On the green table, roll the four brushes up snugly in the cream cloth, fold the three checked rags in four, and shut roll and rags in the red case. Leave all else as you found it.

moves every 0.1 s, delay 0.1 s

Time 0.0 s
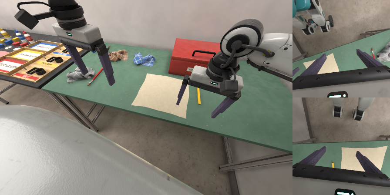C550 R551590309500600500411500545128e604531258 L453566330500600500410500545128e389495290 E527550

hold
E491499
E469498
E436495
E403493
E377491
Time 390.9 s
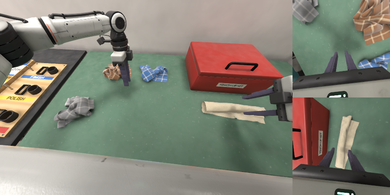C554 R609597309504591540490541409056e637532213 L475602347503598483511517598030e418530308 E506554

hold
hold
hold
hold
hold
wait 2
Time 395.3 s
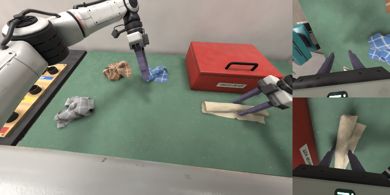C554 R616615315469595503489500401057e636541239 L501584339526584452510547588060e439530311 E506554

hold
hold
R500500500500500500497
R500500500500500500496
hold
hold
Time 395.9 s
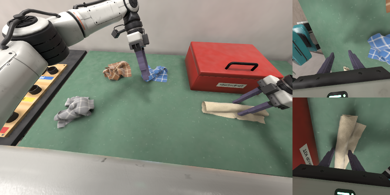C554 R616615315469595503489500401057e636541239 L501584339526584452510547588060e439530311 E506554

hold
R500500500500500500497
hold
R500500500500500500497
hold
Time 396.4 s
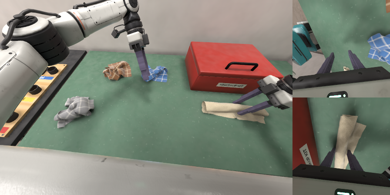C554 R616615315469595503489500401050e636541239 L501584339526584452510547588060e439530311 E506554

R500500500500500500497
hold
R500500500500500500497
hold
R500500500500500500497
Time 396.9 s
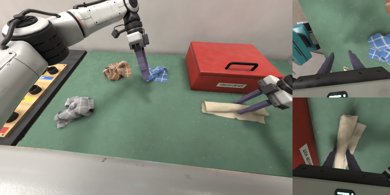C554 R616615315469595504489500401042e636541239 L501584339526584452510547588060e439530311 E506554

hold
R500500500500500500497
hold
R500500500500500500497
hold
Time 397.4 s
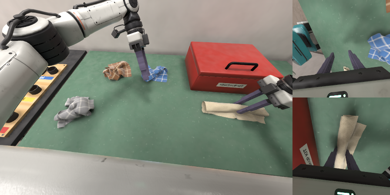C554 R616615315469595504489500401036e636541239 L501584339526584452510547588060e439530311 E506554

R500500500500500500497
hold
hold
hold
hold
R500501500500500500496
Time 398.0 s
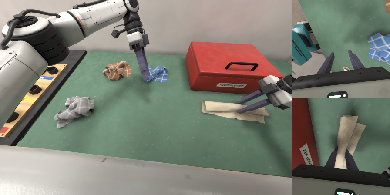C554 R616615315469595504489500401032e636541239 L501584339526584452510547588060e439530311 E506554

R500501500500500500509
hold
hold
hold
hold
R500498500
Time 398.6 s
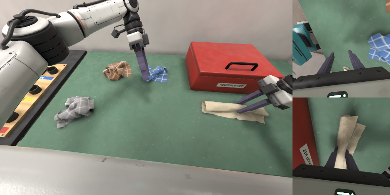C554 R616615315469595504489500401032e636541239 L501584339526584452510547588060e439530311 E506554

R499495500
R499493500
R498490500
R496487500502500500500
R494484501505500499500
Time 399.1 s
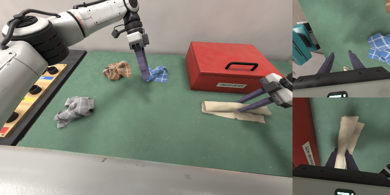C554 R615612315469595504489501401032e636540238 L501584339526584452510547588060e439530311 E506554

R492481501506500499500
R491479500506500500500
R487481500506500500500
R482483502506500500500
R474488504508500499500
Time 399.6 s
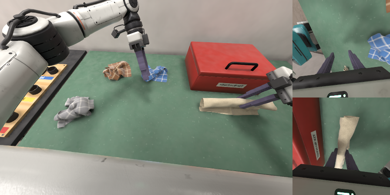C554 R609602316471595515489512401032e637538231 L501584339526584452510547588060e439530311 E506554

R465492506511500499500
R458495506513500499500
R454496507513500500500
R452497508512500500500
R452497508512499499500
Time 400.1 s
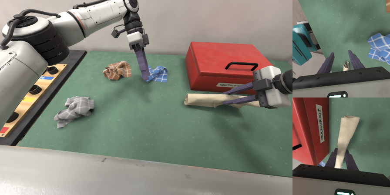C554 R588598319474590535489533406032e638537227 L501584339526584452510547588060e439530311 E506554

R452498508513499499500
R452499507513500499500
R453499508513500499500e496508524
R453499509513500499500
R453499509514500499500
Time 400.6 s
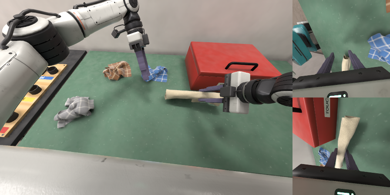C554 R562597323476579556491555417032e636540236 L501584339526584452510547588060e439530311 E506554

R453501509514500499500
R453500510515500498500
R453499510515500498500
R456499509514500499500
R460498508514500499500e466530532
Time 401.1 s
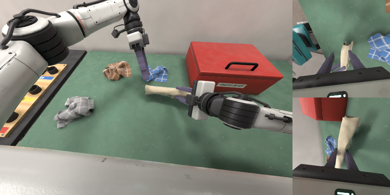C554 R536597328478563575493575435032e626555258 L501584339526584452510547588060e439530311 E506554

R465498507512500499500e468524527
R471499507510500499500
R476500506508500499500
R480500504507500499500
R488499502505500500500
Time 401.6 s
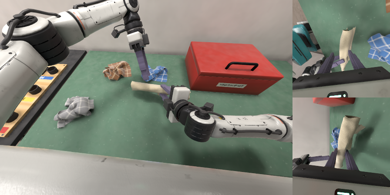C554 R519597332479547586494587451032e609568272 L501584339526584452510547588060e439530311 E506554

R496499501
hold
hold
hold
hold
hold
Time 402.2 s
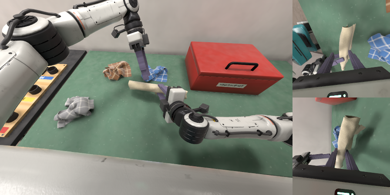C554 R517597332479545587494588453032e606570273 L501584339526584452510547588060e439530311 E506554

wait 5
L502505500
L505511500
L506514499
L505514498500500500497
L504512497
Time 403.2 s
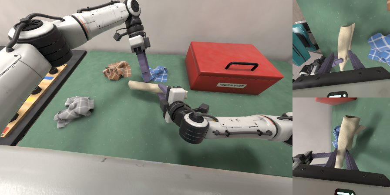C554 R517597332479545587494588453032e606570273 L503588339526584452510547588060e441532311 E506554

L503511496500500500495
L502511495
L501511494
L502511494
L502511494
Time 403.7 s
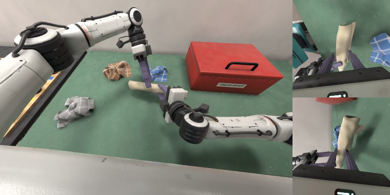C554 R517597332479545587494588453032e606570273 L505594336526584452510547588060e439536311 E506554

L501510494500500500497
L501509495e496500500
L501506497e497499499
hold
hold
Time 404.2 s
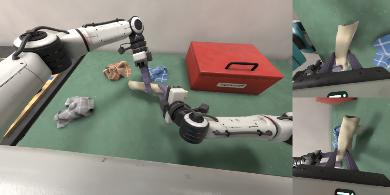C554 R517597332479545587494588453032e606570273 L505599334526584452510547588052e437538311 E506554

hold
hold
L500500500500501500497
L500500500500501500496
L500500500500500500509
R500500500
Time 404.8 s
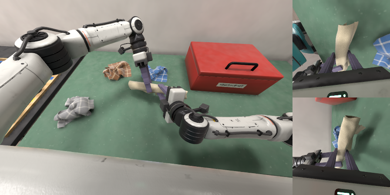C554 R517597332479545587494588453032e606570273 L505600334525584452510547588048e438538311 E506554

L500500500500500500497
hold
L500500500500500500497
hold
L500500500500500500497
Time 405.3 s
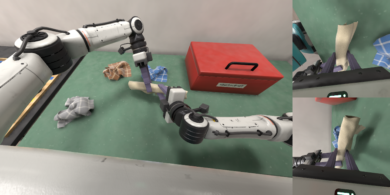C554 R517597332479545587494588453032e606570273 L505600334526584452510547588045e437538311 E506554

hold
L500500500500500500497
hold
L500500500500500500497
hold
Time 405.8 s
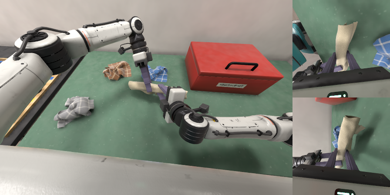C554 R517597332479545587494588453032e606570273 L505600334526584452510547588044e437538311 E506554

L500500500500500500497
L500500500500500500497
hold
hold
hold
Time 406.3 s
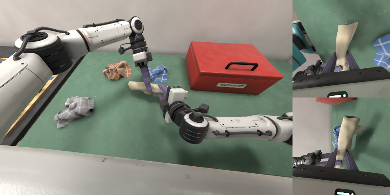C554 R517597332479545587494588453032e606570273 L505600334526584452510547588038e437538311 E506554

L500500500500500500497
L500500500500500500496
hold
hold
L501500500
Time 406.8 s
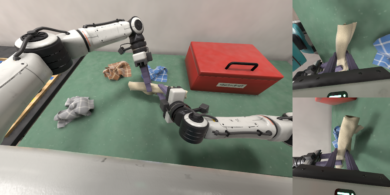C554 R517597332479545587494588453032e606570273 L505600334526584452511547587035e438538311 E506554

hold
L500500500
hold
hold
hold
hold
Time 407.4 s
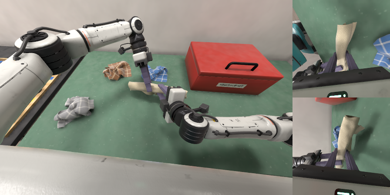C554 R517597332479545587494588453032e606570273 L505600333525584452511547587035e438538311 E506554

R500500500500500500520
hold
hold
hold
L500500500500500500497
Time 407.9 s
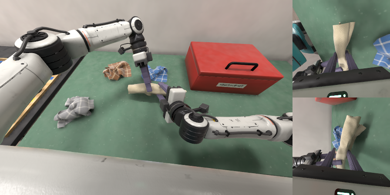C554 R517597332479545587494588453052e606570273 L505600334526584452510547588034e437538311 E506554

L500500500500500500496
hold
hold
L500500500500500500497
hold
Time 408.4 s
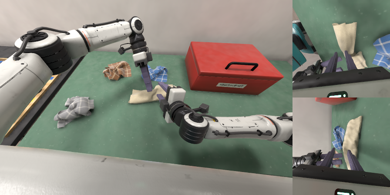C554 R517597332479545587494588453052e606570273 L505600334526584452510547588030e437538311 E506554

R500500500 L500500500500500500497
hold
R501498497 L500500500500500500497
R502495491
R503493486500500500503
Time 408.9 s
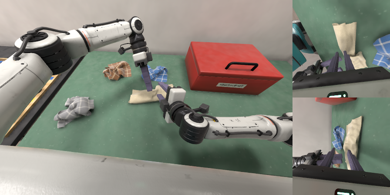C554 R517597332479545587494588453052e606570273 L505600334526584452510547588021e437538311 E506554

R503493485
R503493486500500500504
R503493486
R503493489498500500500 L500500500504500500500
R503496495496500500500 L500501500511500499500
